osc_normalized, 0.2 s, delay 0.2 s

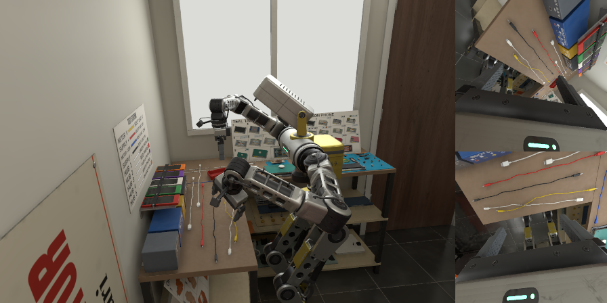R 404 6 320, 0 0 -100, 0 -100 0, 110. L 413 321 245, 17 -53 -83, 54 -66 53, 110. Base. Camera 448 1152 740, -6 -94 -34, -99 8 -6

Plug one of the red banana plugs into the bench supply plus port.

[0.000, 0.000, 0.000, 0.000, 0.000, 0.000, -1.00, -0.015, -0.258, -0.076, 0.169, 0.089, 0.028, -1.00, 0.000, 0.000, 0.000]
